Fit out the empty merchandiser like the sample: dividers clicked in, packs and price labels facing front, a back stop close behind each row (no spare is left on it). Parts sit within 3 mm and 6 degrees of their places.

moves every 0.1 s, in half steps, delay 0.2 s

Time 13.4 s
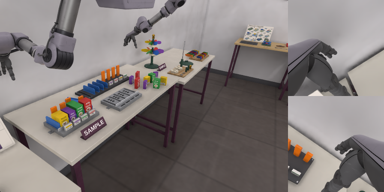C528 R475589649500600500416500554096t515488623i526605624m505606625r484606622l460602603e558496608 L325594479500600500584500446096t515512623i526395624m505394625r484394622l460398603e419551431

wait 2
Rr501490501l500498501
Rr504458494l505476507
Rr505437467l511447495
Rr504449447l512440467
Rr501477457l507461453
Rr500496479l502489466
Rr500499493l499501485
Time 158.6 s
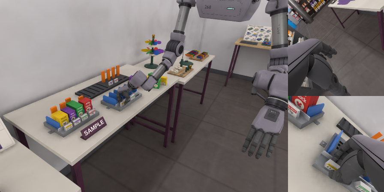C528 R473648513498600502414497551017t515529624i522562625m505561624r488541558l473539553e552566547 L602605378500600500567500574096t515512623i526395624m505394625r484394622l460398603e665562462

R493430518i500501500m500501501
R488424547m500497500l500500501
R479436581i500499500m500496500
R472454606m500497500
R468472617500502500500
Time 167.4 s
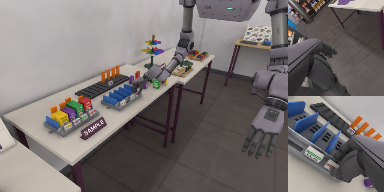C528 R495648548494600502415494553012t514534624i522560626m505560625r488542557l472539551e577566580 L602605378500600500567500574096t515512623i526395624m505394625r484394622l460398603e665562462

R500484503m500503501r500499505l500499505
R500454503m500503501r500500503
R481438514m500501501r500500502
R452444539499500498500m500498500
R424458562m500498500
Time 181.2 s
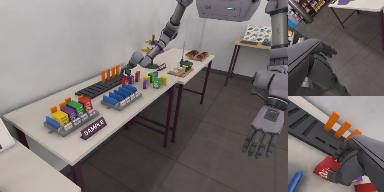C528 R470641592500600500424500564033t515523625i523570626m505571625r489540566l473538559e552553612 L602605378500600500567500574096t515512623i526395624m505394625r484394622l460398603e665562462

Rt500501500i499493500m500495500
Ri500499499m500495500
Rm500495500
Rt501503499i500498499m500499500
Rt501508498i499493499m500499499r500500499
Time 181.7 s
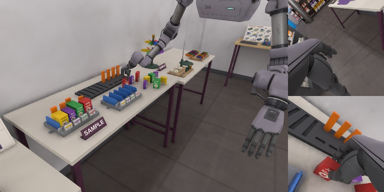C528 R470640592500600500424500564022t514526625i522562626m505563625r489540566l473538559e552552612 L602605378500600500567500574096t515512623i526395624m505394625r484394622l460398603e665562462

Rt501512497i499491498m500497498r500500497l500500498
Rt501515496i499490497m500494497
R500490500r500500497l500500497
R500470500r500500497
R503444490l500500498
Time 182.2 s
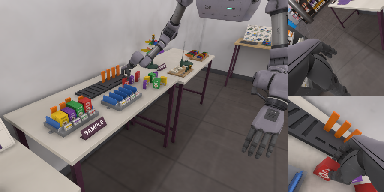C528 R470641592500600500424500564020t514527625i522561626m505562625r489540564l473538558e552553612 L602605378500600500567500574096t515512623i526395624m505394625r484394622l460398603e665562462

R509420473502498499500r500500497l500500498
R520414447503496498500
R528422424504492495500r500501497l500500498
R534436406505490494500
R537450397508490494500i499491498r500501498l500501498
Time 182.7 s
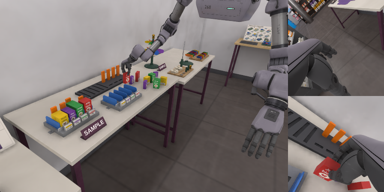C528 R471627589500600501423499564019t514527624i522561626m505562625r489540560l473538555e551547619 L602605378500600500567500574096t515512623i526395624m505394625r484394622l460398603e665562462

R539472393508490494500
R541494391506490495500t502514497r500501498l500501498
R534518412505492496500
R521538444503494498500
R508536474r500501500l500501499
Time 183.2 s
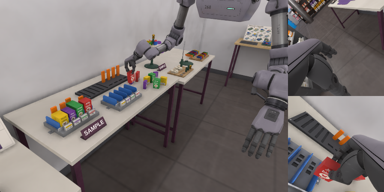C528 R482615560505600508417499556019t514527625i522561626m505562625r488542557l473539552e562562597 L602605378500600500567500574096t515512623i526395624m505394625r484394622l460398603e665562462

R503520490
R502504499500500500500
hold
hold
R498506504497504502500
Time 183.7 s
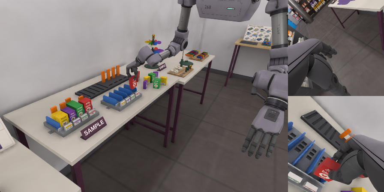C528 R485621552505599510416499554019t514527625i522561626m505562625r488543556l472540551e567565586 L602605378500600500567500574096t515512623i526395624m505394625r484394622l460398603e665562462

R498510507495508506500
R499512506
R498512501
R496508495
R495504494498500501500
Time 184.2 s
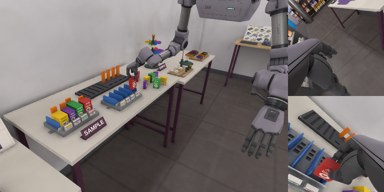C528 R485623553503600508418498557019t514527625i522561626m505562625r488543556l472540551e567565587 L602605378500600500567500574096t515512623i526395624m505394625r484394622l460398603e665562462

R499508498495500504500
R503516508490500507500
R508526514488500507500
R510532513486500508500
R506532508
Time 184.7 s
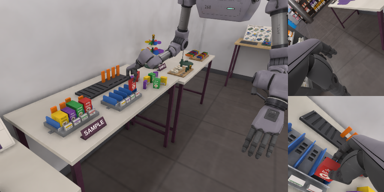C528 R484626553500600504418498557019t514527625i522561626m505562625r488543556l472540551e568565588 L602605378500600500567500574096t515512623i526395624m505394625r484394622l460398603e665562462

R504530502
R502522499
R502514499
R500506500
hold
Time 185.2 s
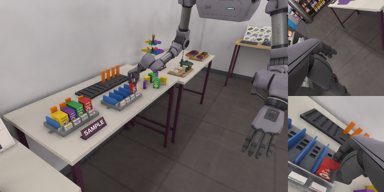C528 R486633554497600498418499557019t514527625i522561626m505562625r488543556l472540551e570564590 L602605378500600500567500574096t515512623i526395624m505394625r484394622l460398603e665562462

Rt503514497i499491497
hold
Rt503511498i499493498m500497499
Rt501504499i500498499m500499499
Rt499500500i500501500m500501500
hold
Rt500499500i500501500m500501500
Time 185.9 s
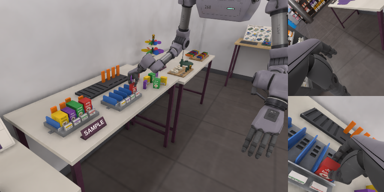C528 R486634554497600498418499557021t514526625i522561626m505563625r488543556l472540551e570564590 L602605378500600500567500574096t515512623i526395624m505394625r484394622l460398603e665562462

Ri500501500m500501500
Rt501497500i500503500m500503500
Rt501495499i501507499m500506500r500499503l500499502
Rt501496499i501508499r500499505l500499504
Rt501500499i501505499r500499505l500499504
R500496500t500502500r500499505l500499505
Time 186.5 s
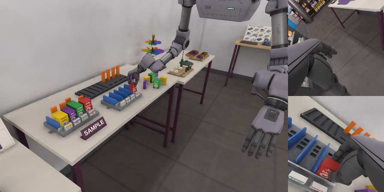C528 R486635554497600498418499557028t514523625i522565626m505567625r488543556l472540551e570564590 L602605378500600500567500574096t515512623i526395624m505394625r484394622l460398603e665562462

R500468500r500499505l500499504
R503440508r500499504l500499504
R524444542500492500500t500501500
R547468579502482499500i500499500
R564492605502476496500
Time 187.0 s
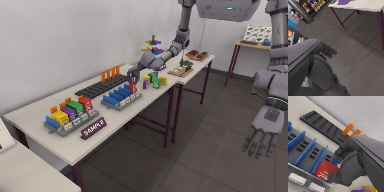C528 R486630554497600498418499557032t515523624i523570625m505570625r489541564l473538558e571563592 L602605378500600500567500574096t515512623i526395624m505394625r484394622l460398603e665562462

R565510609502474496500
R564524607502474499500
R563532603502476499500
R552536581500482497500
R534536555500488497500
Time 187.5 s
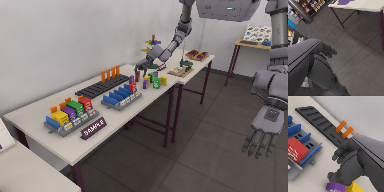C528 R501626580499600499408499539031t515523624i523570625m505570625r489540565l473538559e579544622 L602605378500600500567500574096t515512623i526395624m505394625r484394622l460398603e665562462

R516524525
R504510509500498500500
hold
hold
R499520498500502500500t500498500i500503500m500502500
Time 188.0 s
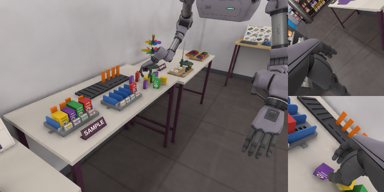C528 R510633593500600500404500529031t515524624i523570625m505570625r489540565l473538559e581536630 L602605378500600500567500574096t515512623i526395624m505394625r484394622l460398603e665562462

R498538497500504500500
R498540497i500502500
R498534501
R500528503
R502524499
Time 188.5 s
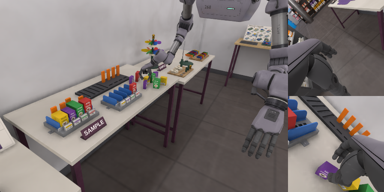C528 R509639592500600500405500531035t515522624i523572625m505572625r489540565l473538559e581540626 L602605378500600500567500574096t515512623i526395624m505394625r484394622l460398603e665562462

R502514499
hold
hold
hold
Rt500502500i500499500m500499500
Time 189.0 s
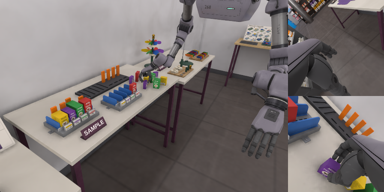C528 R509644593500600500405500531035t515522624i523572625m505572625r489540565l473538559e582543623 L602605378500600500567500574096t515512623i526395624m505394625r484394622l460398603e665562462

Rt500505500i500496500m500495500
Rt500505500
Rt500505500i500496500m500495500
Rt500504500i500496500m500495500
Rt500504500i500496500m500495500
Rt500504500i500496500m500495500
Rt500499500i500496500m500501500
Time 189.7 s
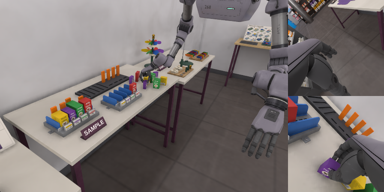C528 R509644593500600500405500531022t515528624i522566625m505565625r489540565l473538559e581543623 L602605378500600500567500574096t515512623i526395624m505394625r484394622l460398603e665562462

Ri500495500m500501500
Rt501504499i500499500m500497499
Rt501511498i500499499m500495499r500500499l500500499
Rt501515497i500497499m500493498r500500497l500500497
R500496500
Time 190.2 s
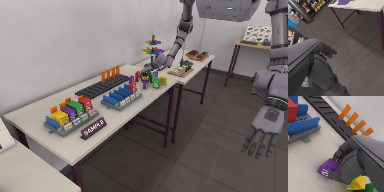C528 R509644593500600500405500531020t515528625i522563626m505563625r489540565l473538559e581543623 L602605378500600500567500574096t515512623i526395624m505394625r484394622l460398603e665562462

R500480500i500494498m500493497r500500497
R498458497t501511497r500500497l500500498
R489426486503502500500l500500498
R480404467503504500500r500500497l500500498
R464402439502506499500l500501498
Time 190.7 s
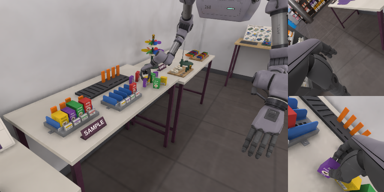C528 R509638592500600500405500531018t515530625i522564625m505563625r489541561l473538556e581540625 L602605378500600500567500574096t515512623i526395624m505394625r484394622l460398603e665562462

R450416417503508498500r500501497l500501498
R438436399506512498500
R436454393506512498500r500501498l500501498
R436470388506512498500
R433482388506512498500
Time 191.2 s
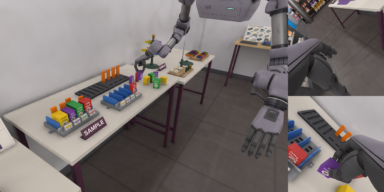C528 R498618576501600503407500537018t515530625i522563625m505563625r488541557l473539553e575545622 L602605379500600500567500574096t515512623i526395624m505394625r484394622l460398603e665562462

R429494383505512496500r500501499l500501499
R430506385505512496500
R432524391506512498500
R437538397504512499500
R454550422503508500500
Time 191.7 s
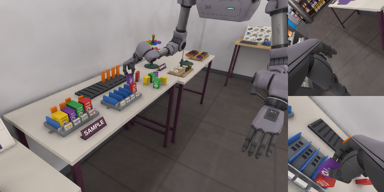C528 R481614546505600507412501548018t515530625i522563625m505563625r488542556l472540551e563566584 L602605378500600500567500574096t515512623i526395624m505394625r484394622l460398603e665562462

R475552456500504500500
R491536484500502500500
R496514498
hold
hold
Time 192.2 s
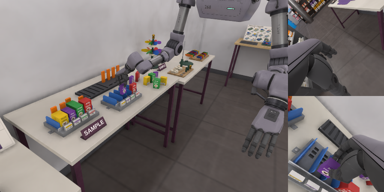C528 R470625529507599510415500553018t515530625i522563625m505563625r488543556l472540551e553568561 L602605378500600500567500574096t515512623i526395624m505394625r484394622l460398603e665562462

hold
R500498500
R500502500500498500500
R501508502502494496500
R500512503502494496500
R498512501
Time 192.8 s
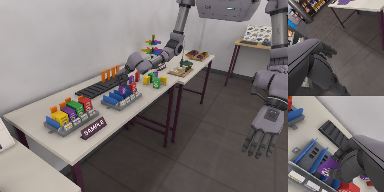C528 R471626529507599510415501552018t515530625i522563625m505563625r488543556l472540551e554568561 L602605378500600500567500574096t515512623i526395624m505394625r484394622l460398603e665562462

R498510497
R497504492
R496506495498500501500
R501512502492500503500
R507522510488500507500
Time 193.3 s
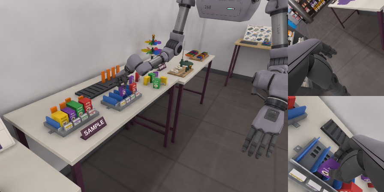C528 R470628529508599510414501551018t515530625i522563625m505563625r488543556l472540551e553567560 L602605378500600500567500574096t515512623i526395624m505394625r484394622l460398603e665562462

R508530511486500508500
R506532508489500508500
R504532505
R503526500
R502518499
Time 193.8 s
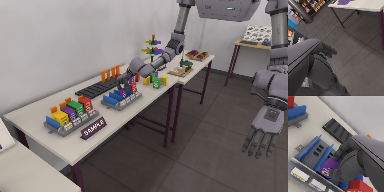C528 R471635530502600501414501550018t515530625i522563625m505563625r488543556l472540551e556568565 L602605378500600500567500574096t515512623i526395624m505394625r484394622l460398603e665562462

R500510500
R500504500
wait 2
Rt500506499i500498500m500497499
Rt500499500i500499500m500499500
Ri500501500m500501500
hold
Rt500500499i500501500m500501500
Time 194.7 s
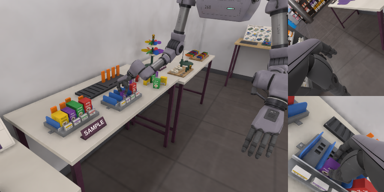C528 R471638530501600501414501550020t515529625i522564625m505563625r488543556l472540551e556568564 L602605378500600500567500574096t515512623i526395624m505394625r484394622l460398603e665562462

Rt500499500i500501500m500501500
Rt500495500i501505500m500505500r500500501
Rm500505500r500498505l500499504
Rt500497500r500499505l501497505
Ri500501500r500499505l501498506
R500482500r500499505l500499505
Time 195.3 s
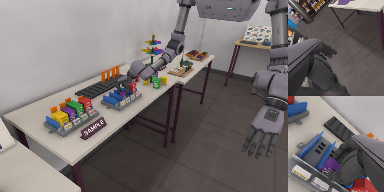C528 R471639530501600501414501550030t515524625i522569625m505569625r488541558l472539553e556568564 L602605378500600500567500574096t515512623i526395624m505394625r484394622l460398603e665562462

R500450500r500499505
R501436524500498500500l500500502
R506442568500494500500t500501500
R512460606500490500500r500500501
R514478625500488500500
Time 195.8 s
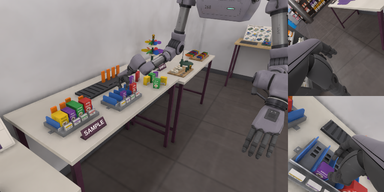C528 R471630532501600501413501550031t515524625i523570625m505569625r489540565l473538559e557568568 L602605378500600500567500574096t515512623i526395624m505394625r484394622l460398603e665562462

R514492628500488500500
R515502629498488501500
R513512613498490501500
R508524584500492500500
R505524549
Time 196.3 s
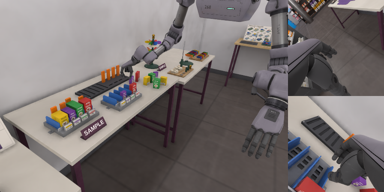C528 R476625567501600500408500540030t515525625i523570625m505569625r489540566l473538559e559558605 L602605378500600500567500574096t515512623i526395624m505394625r484394622l460398603e665562462

R503512520
hold
hold
B500499499
B496492489
B491481475
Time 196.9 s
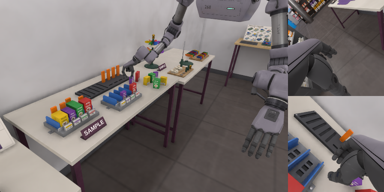C528 R476629576501600500407500538030t515525625i523570625m505569625r489540566l473538559e558551616 L602605378500600500567500574096t515512623i526395624m505394625r484394622l460398603e665562462

B487473464
B488475468
B493486482
R502502496
hold
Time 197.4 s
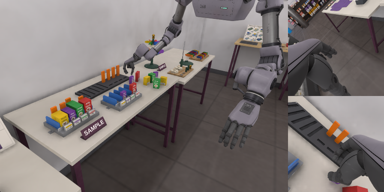C528 R477628597501600501411500545030t515525625i523570625m505569625r489540566l473538559e562551630 L585605390500600500574500568096t515512623i526395624m505394625r484394622l460398603e655562468

hold
hold
hold
hold
hold
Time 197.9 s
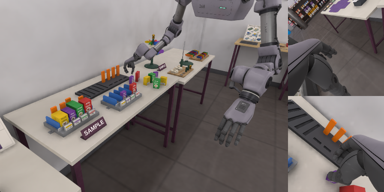C528 R477629599501600500411500546030t515525625i523570625m505569625r489540566l473538559e562551631 L584605391500600500574500567096t515512623i526395624m505394625r484394622l460398603e654562468

R506498533500496500500
R513500564500494500500
R516516577500492500500
R513532561499494501500
R510528534
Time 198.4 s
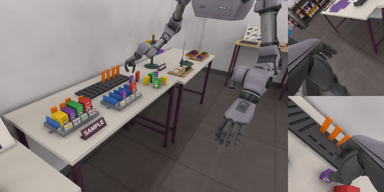C528 R479629607501600501410500543030t515525625i523570625m505569625r489540566l473538559e561545637 L584605391500600500574500567096t515512623i526395624m505394625r484394622l460398603e655562468

hold
hold
hold
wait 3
R499500499
hold
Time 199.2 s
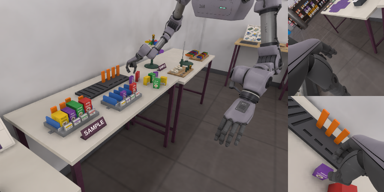C528 R480633613500600500409500542030t515525625i523570625m505569625r489540566l473538559e562542641 L584605391500600500574500567096t515512623i526395624m505394625r484394622l460398603e654562468

hold
hold
R499520499500496500500t500497500i500502500m500503500
R499540496500492500500
R502542496i500502500
R501532499
